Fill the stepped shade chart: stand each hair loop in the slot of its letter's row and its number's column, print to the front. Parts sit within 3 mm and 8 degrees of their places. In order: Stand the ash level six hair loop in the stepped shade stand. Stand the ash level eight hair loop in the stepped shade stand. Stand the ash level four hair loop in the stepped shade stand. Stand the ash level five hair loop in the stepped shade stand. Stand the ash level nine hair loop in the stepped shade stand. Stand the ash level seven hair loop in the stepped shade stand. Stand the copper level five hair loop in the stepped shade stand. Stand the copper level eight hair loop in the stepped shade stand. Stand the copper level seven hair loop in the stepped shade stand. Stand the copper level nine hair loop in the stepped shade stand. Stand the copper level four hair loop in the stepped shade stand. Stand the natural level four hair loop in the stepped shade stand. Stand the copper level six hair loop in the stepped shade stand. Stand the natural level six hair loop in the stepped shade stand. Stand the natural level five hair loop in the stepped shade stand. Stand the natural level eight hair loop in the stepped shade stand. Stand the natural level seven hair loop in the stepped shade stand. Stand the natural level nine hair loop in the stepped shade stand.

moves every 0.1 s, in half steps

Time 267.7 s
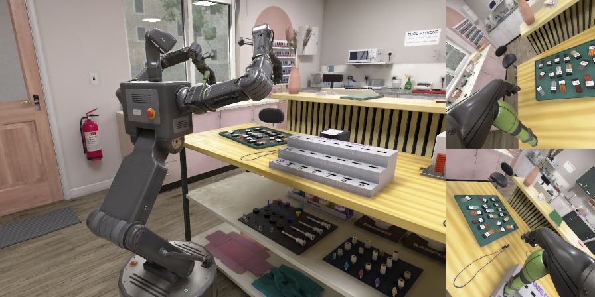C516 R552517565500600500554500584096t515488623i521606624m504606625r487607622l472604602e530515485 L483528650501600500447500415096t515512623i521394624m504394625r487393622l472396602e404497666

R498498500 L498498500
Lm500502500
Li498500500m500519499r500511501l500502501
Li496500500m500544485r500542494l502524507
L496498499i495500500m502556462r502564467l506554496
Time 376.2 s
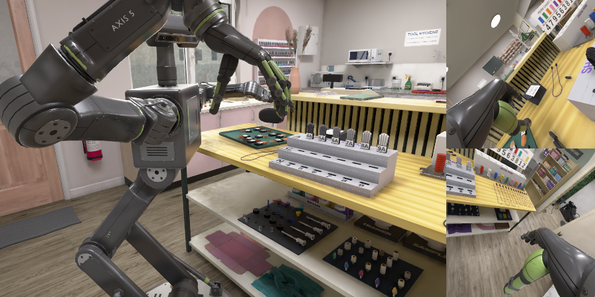C516 R513517367500600500599500489096t515488623i521606624m504606625r487607622l472604602e432515352 L580557588544586525414548485028t515483624i515424626m506456574r490460566l478461560e474533613

L466526602471476499500
L466526602473476499500e430500500
L464526602475474498500e437502496
L466526602475474498500e449502495
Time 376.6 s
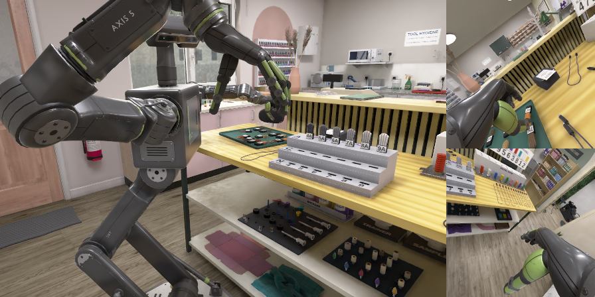C516 R513517368500600500599500489096t515488623i521606624m504606625r487607622l472604602e432515352 L572562607542589515419545462028t515483624i515424626m506456574r490460566l478461560e458532613

L466528602473474499500
L466528602475472498500
L466528602475472498500
L466528602475472498500
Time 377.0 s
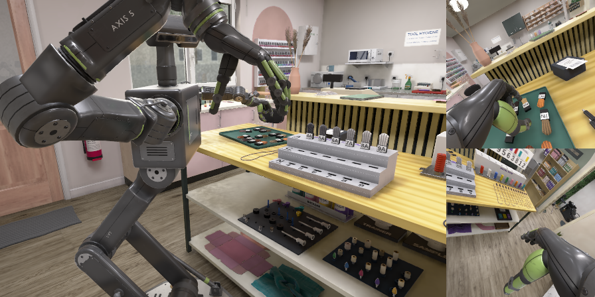C516 R513517368500600500599500489096t515488623i521606624m504606625r487607622l472604602e432515352 L564568630542591505430536438028t515483624i515424626m506456574r490460566l478461560e450531611

L466528602477472498500
L466530602477472498500e491504498
L466530600479472497500e500506500
L466528600479470497500e511504503
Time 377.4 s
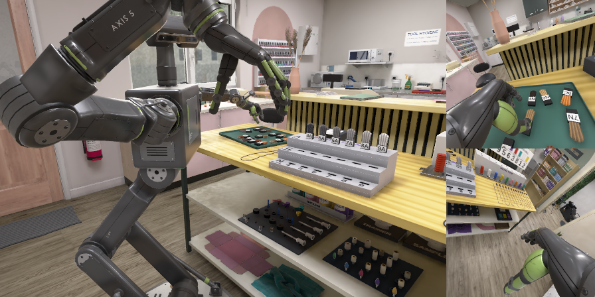C516 R513517368500600500599500489096t515488623i521606624m504606625r487607622l472604602e432515352 L555576655544590497448523417028t515483624i515424626m506456574r490460566l478461560e449531611

L466530600479470497500e517502504
L468530599480470495500e522506505
L468532599482468494500
L467534597482468494500
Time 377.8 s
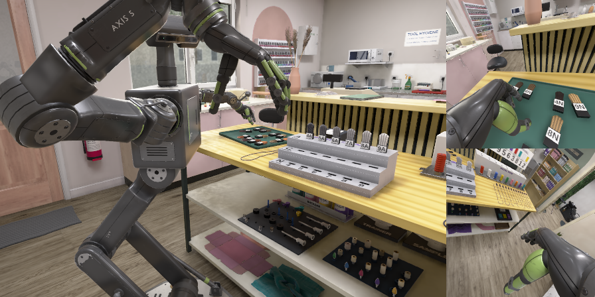C516 R513517368500600500599500489096t515488623i521606624m504606625r487607622l472604602e432515352 L547583677549587494470510405028t515483624i515424626m506456574r490460566l478461560e454533612

L466538593482470494500
L471540586484470494500
L477540570488476495500
L485536547495484497500
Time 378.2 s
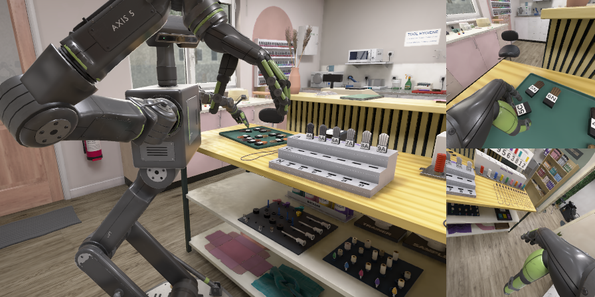C516 R513517368500600500599500489096t515488623i521606624m504606625r487607622l472604602e432515352 L540592694554584494489500401028t515483624i515424626m506456574r490460566l478461560e465536613

L491524527498492499500
L497510511
hold
hold
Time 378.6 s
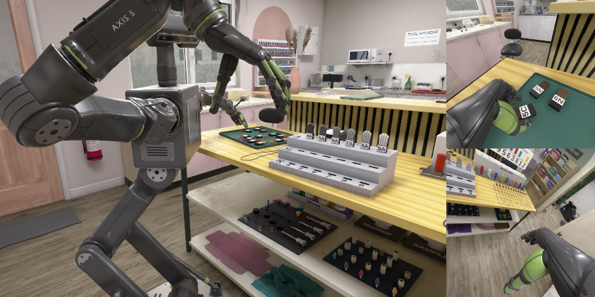C516 R513517368500600500599500489096t515488623i521606624m504606625r487607622l472604602e432515352 L540595697555584494491499400028t515483624i515424626m506456574r490460566l478461560e470537613

hold
hold
L503498495
L504496493
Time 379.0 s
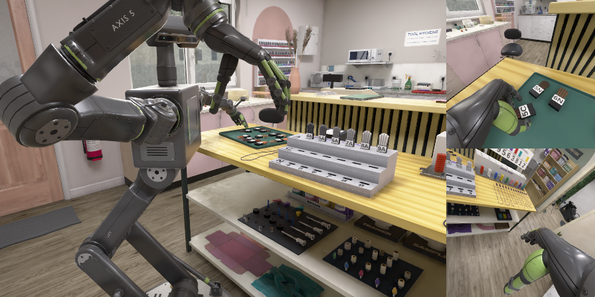C516 R513517368500600500599500489096t515488623i521606624m504606625r487607622l472604602e432515352 L540595696554584494491499400028t515483624i515424626m506456574r490460566l478461560e470537613

L503496495
hold
hold
L502504501
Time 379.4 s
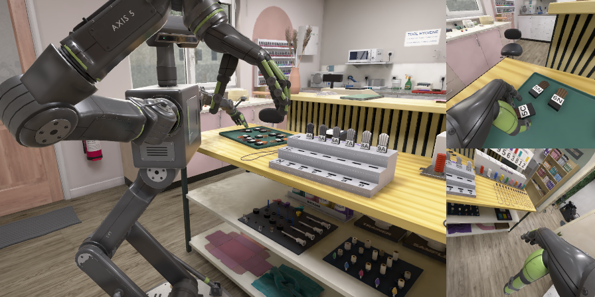C516 R513517368500600500599500489096t515488623i521606624m504606625r487607622l472604602e432515352 L540595696554584494491499400028t515483624i515424626m506456574r490460566l478461560e469537613

L501512504502500501500
L500518502
L502520500
L502514500
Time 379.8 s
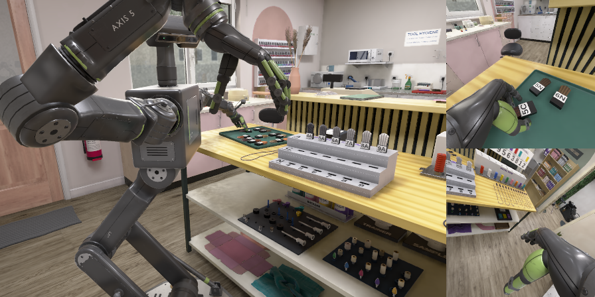C516 R513517368500600500599500489096t515488623i521606624m504606625r487607622l472604602e432515352 L540599697554584495491500400028t515483624i515424626m506456574r490460566l478461560e472537613

L500508500t500493500i500507500
L500504498t500497500i500503500
L501502498t501492499i501507499m500500499r500500499l501499499
Lt500495500i500506500m500500501r500500501l501500500
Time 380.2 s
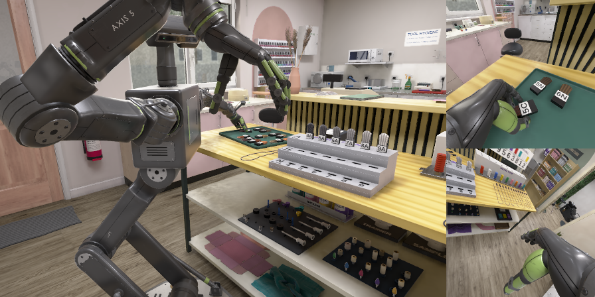C516 R513517368500600500599500489096t515488623i521606624m504606625r487607622l472604602e432515352 L540601697554584495491500400019t515477624i516429625m506456573r490460565l479461559e474538613

hold
Lt499497500i499504500m500500501r500500501
Lt500498499i500503499r500500499
Lt500494498i501507498m500500497r500500497l500499498
Lt501490497i502510497l500500497
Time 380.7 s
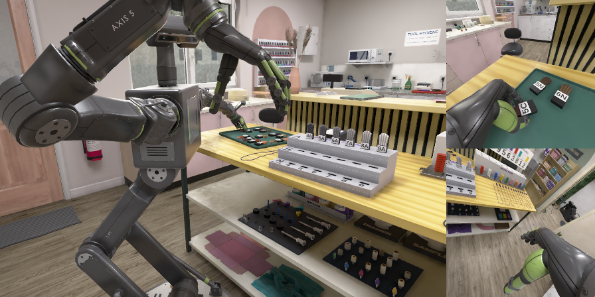C516 R513517368500600500599500489096t515488623i521606624m504606625r487607622l472604602e432515352 L540601697554584495491500400016t515475624i515432625m506456574r490460565l479461559e474538613

L501496498m500500497r500500497l501500497
L504480493502502501500t501489498i501510498m500500497r500500497l501500497
L511462485505506503500m500500497r500500497
L522448472510514506500m500500497r500500497l500500498
